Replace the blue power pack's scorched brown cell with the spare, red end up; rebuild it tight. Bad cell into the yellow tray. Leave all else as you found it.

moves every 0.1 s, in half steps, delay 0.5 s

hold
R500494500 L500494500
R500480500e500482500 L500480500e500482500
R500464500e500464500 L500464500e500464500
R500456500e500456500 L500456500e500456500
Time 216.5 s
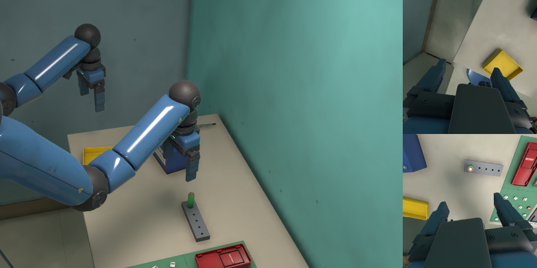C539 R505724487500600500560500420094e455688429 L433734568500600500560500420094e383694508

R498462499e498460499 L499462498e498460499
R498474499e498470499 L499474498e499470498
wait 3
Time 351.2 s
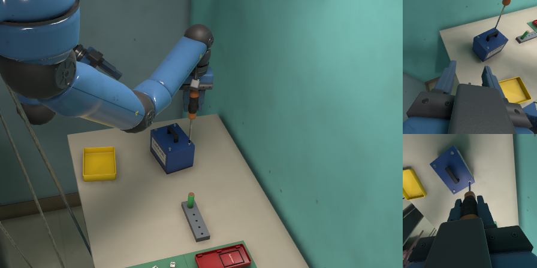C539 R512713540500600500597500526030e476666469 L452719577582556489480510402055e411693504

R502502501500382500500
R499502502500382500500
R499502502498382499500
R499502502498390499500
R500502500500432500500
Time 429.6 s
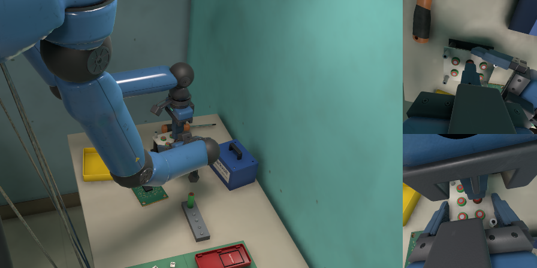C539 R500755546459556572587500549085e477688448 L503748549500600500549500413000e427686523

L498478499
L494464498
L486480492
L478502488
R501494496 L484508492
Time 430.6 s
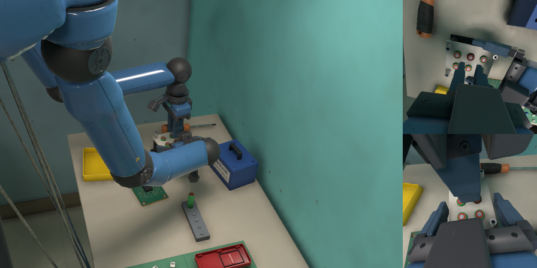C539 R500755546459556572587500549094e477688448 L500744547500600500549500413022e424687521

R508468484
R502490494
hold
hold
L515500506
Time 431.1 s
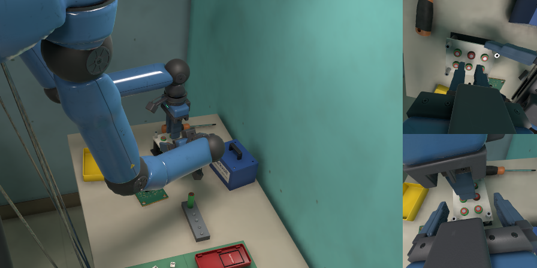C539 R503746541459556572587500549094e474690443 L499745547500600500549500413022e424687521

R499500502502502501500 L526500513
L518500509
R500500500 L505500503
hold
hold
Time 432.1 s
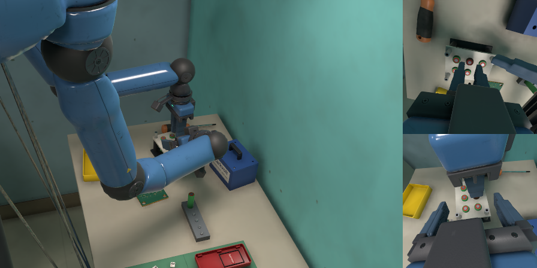C539 R504742539460556573588500548094e473691441 L503745549500600500549500413022e427686523

hold
R493512511 L500516500
R487526519 L500530500499500498500
R486532523 L500534500
R489534520 L500532500500500500500
R491534518 L500522500
R492532514 L501512498
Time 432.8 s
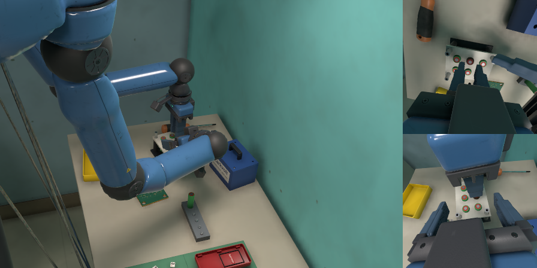C539 R504743539460556573588500548094e473691441 L503745549500600500549500413022e427686523

R494524509
R497512505
R499506504 L498500499
hold
hold
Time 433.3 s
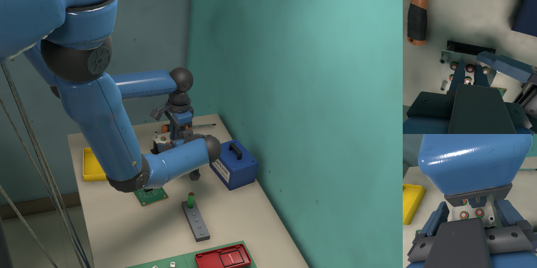C539 R500752545460556573587500548094e476689445 L503753549500600500549500413022e427686523

R499498498500498500460 L500500500500500500478
R499498498500498500460
R500500500500500500460 L500498500
R500500500500500500460
R500500500500500500490
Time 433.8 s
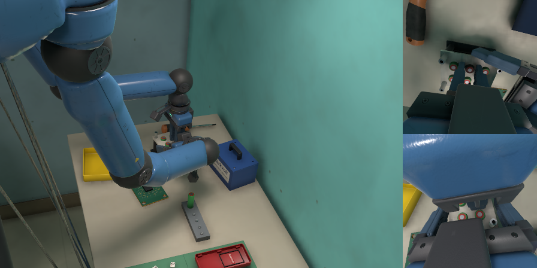C539 R500755546460556573588500548094e477688448 L502754549500600500549500413022e427686523

R500500500500500500490
R500500500500500500490
hold
hold
hold
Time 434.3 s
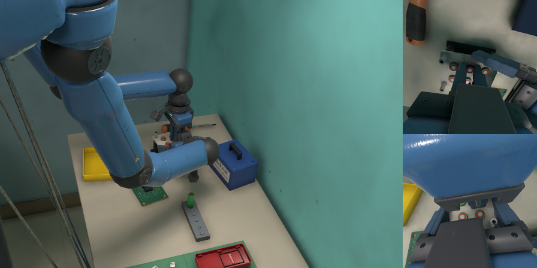C539 R500755546459556572587500549085e477688448 L502754549500600500549500413017e427686523

hold
hold
R500502500
R500504500 L500498500
R500506500 L500494500
R500508500 L500488500
R500510500 L502480501
R500512500 L502476501
L502476501
L499486502
L501492502
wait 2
R502502501500500500500
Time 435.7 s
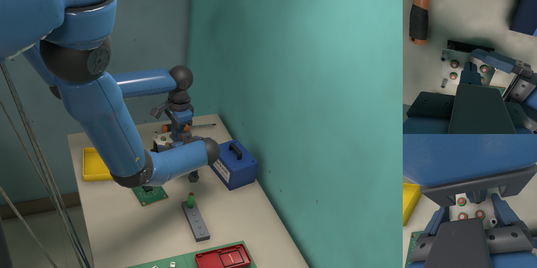C539 R500755546459555573587500549085e478688448 L503750549501600500549500413000e427686523

hold
R501502502
hold
hold
R499500502
R499500502500500500510 L499500502500500500522
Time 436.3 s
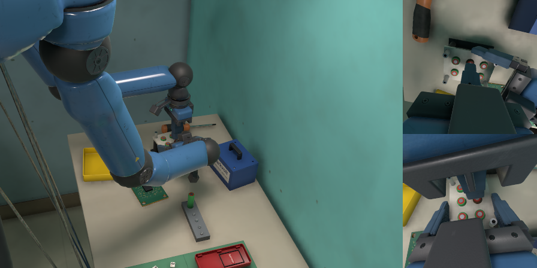C539 R500755546459555573587500549085e478688448 L502748549500600500549500413000e427686523

hold
L500500500
hold
hold
hold
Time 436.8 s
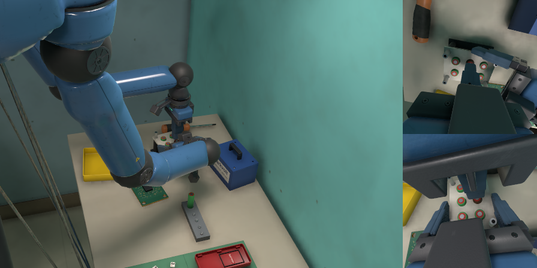C539 R500755546459555573587500549085e477688448 L502748549500600500549500413000e427686523

L500496500
L498478499
L495464497
L486480492
L478504488
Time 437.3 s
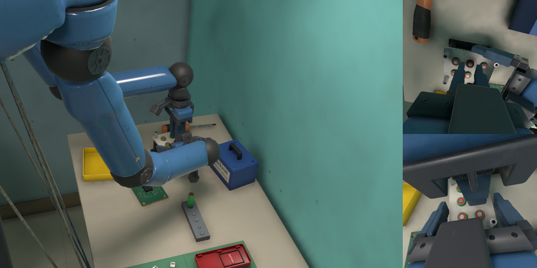C539 R500755546459555573587500549094e478688448 L502748549500600500549500413022e427686523

R501494496 L484510492
R505486491
R508474484
R512462476
R514452471498502499500
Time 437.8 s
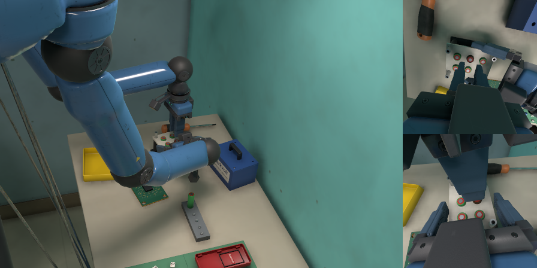C539 R500755546459555573587500549094e478688448 L502744548501600500549500413022e425687522

R514452471
R509470482
R503490495
L500500500
hold
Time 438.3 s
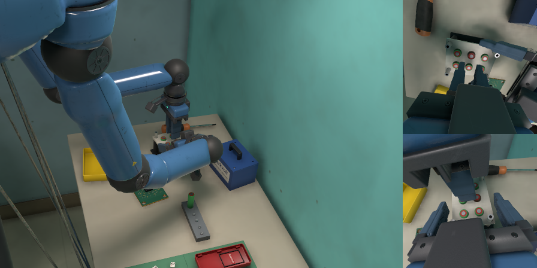C539 R502749543459555573587500549094e475690444 L499745547500600500549500413022e423687521

hold
hold
R498498499 L513498506
L524498512
L520498511
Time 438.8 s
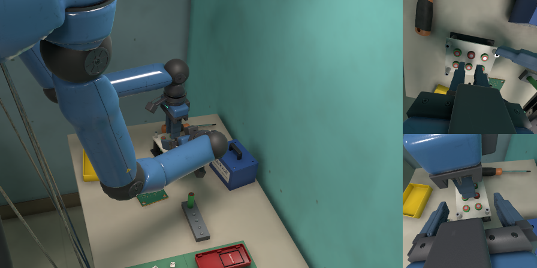C539 R504742539460556572587500549094e473691441 L499745547500600500549500413022e423687521

hold
hold
hold
hold
hold
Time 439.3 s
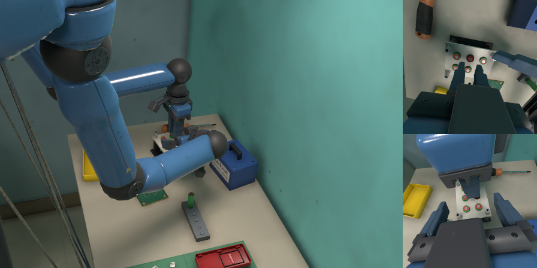C539 R504742539460556572587500549094e473691441 L502745548500600500549500413022e426686522

R494512509 L500516500
R489526520 L500532500
R488532524 L500536500
R488534522 L500530500
R489534518 L500522500
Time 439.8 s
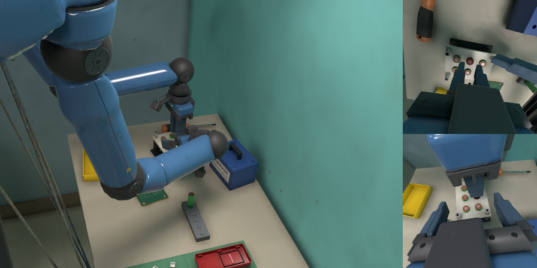C539 R504742539460556572587500549094e473691441 L503745549500600500549500413022e427686523

R492532514 L500512500
R494524509
R497512505 L498502499
R498506501
hold
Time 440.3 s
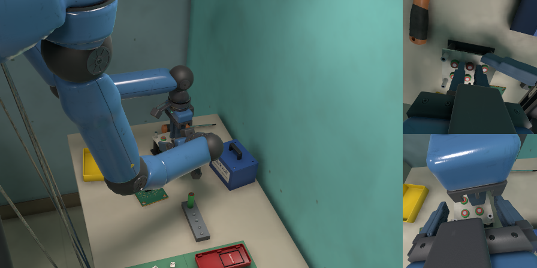C539 R501749544459556572587500549094e475690444 L503752549500600500549500413022e427686523

L500498500
R500500500500500500460 L501498498500500500478
R500500500500500500460
R500498500500500500460 L500500500
hold
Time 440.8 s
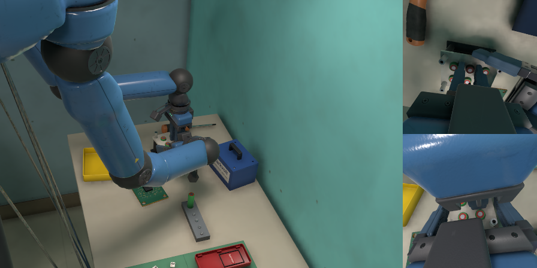C539 R500755546460556572587500549094e477689448 L502754549500600500549500413022e427686523

R500500500500500500460
R500500500500500500490
R500500500500500500490
R500500500500500500490
hold
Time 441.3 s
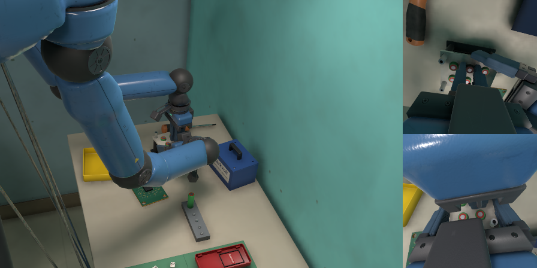C539 R500754546460556572587500549085e477689448 L503754549500600500549500413018e427686523

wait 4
R500502500
R500504500 L500498500
R498506499 L500494500
R498508499 L500488500
R498510499 L502480501
R500512500 L502474501
L502474501
L500484500
L501490502
hold
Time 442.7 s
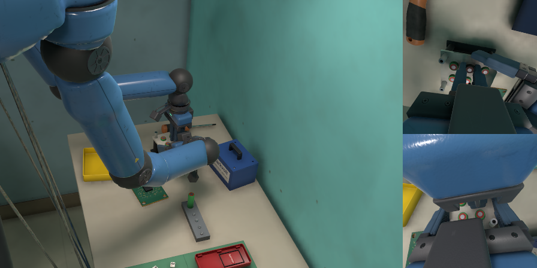C539 R500754546460556573587500549085e477688448 L502753549500600500549500413017e427686523

hold
R502500501500500500500
hold
R501502502
hold
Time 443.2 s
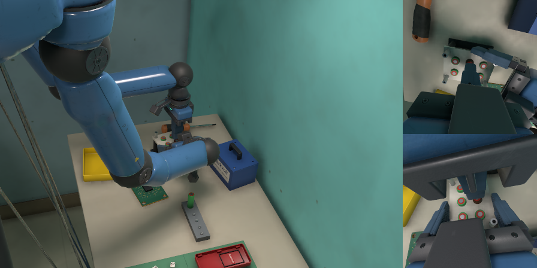C539 R500754546459555573587500549085e477688448 L502748548500600500549500413000e427686523

hold
L500500500500500500522
hold
hold
hold
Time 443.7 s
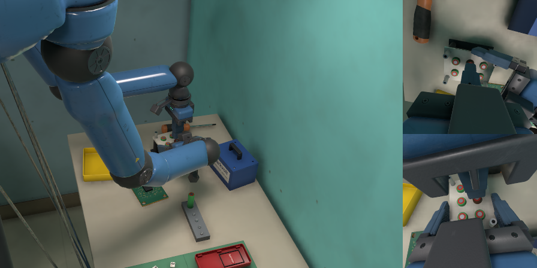C539 R500754546459555573587500549085e477688448 L503748549500600500549500413000e427686523

hold
hold
hold
hold
hold
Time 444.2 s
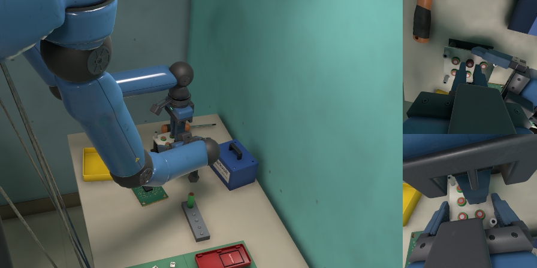C539 R500754546459555573587500549085e477688448 L503748549500600500549500413022e427686523

hold
L502500501
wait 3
L501510502
L501520502
L500524500
L500524500
L500518500
L500510500
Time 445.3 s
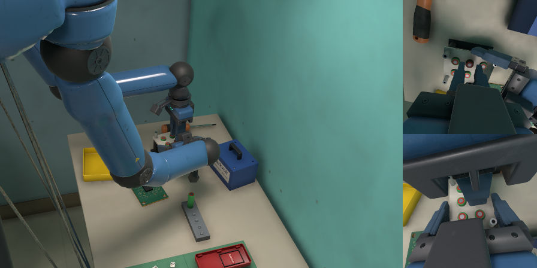C539 R500754546459555573587500549085e477688448 L503748549500600500549500413022e427686523

L500506500
hold
L500502500500500500478
hold
hold
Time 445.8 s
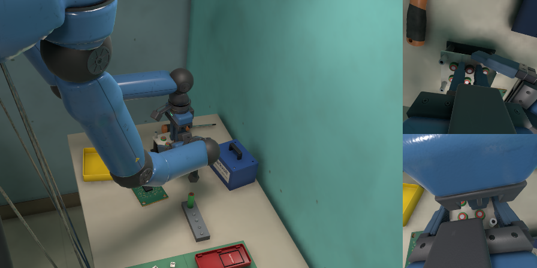C539 R500754546459555573587500549085e477688448 L503754549500600500549500413022e428685523

hold
hold
hold
R500504500 L500496500
R500508500 L500490500
hold
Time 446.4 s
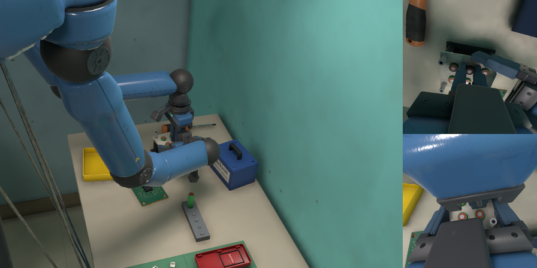C539 R500754546459555573587500549085e477688448 L503754549500600500549500413018e428685523

L502490501
hold
hold
R500510500 L502488501
R500512500 L502486501
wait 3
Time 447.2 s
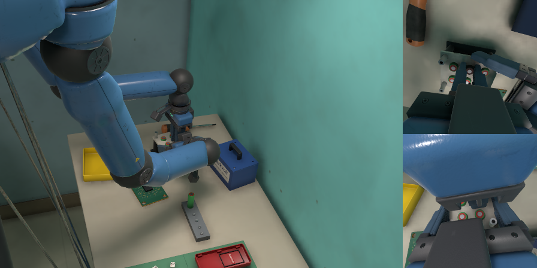C539 R500754546459555573587500549085e477688448 L503754549500600500549500413017e428685523

hold
L501492502
L501490502
L502486501
L500486500
L500488500
